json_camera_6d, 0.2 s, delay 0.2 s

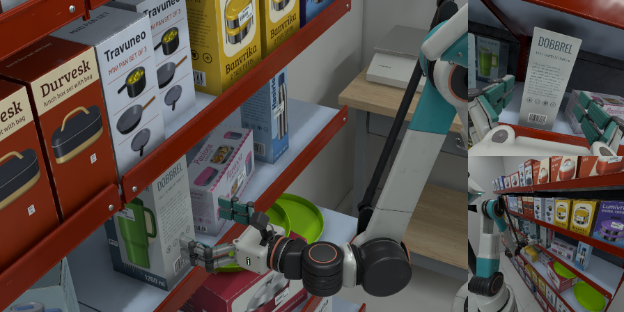R -62 130 1370, -85 -25 46, 52 -50 69, 120. Camera 1021, -6 -83 -56
{"arm": {"position": [-0.062, 0.130, 1.370], "rotation": [-0.057, -0.825, -0.562, 0.522, -0.505, 0.688], "gripper": 0.120}}

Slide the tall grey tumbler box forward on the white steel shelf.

{"arm": {"position": [-0.034, 0.144, 1.358], "rotation": [-0.059, -0.826, -0.561, 0.522, -0.504, 0.688], "gripper": 0.120}}
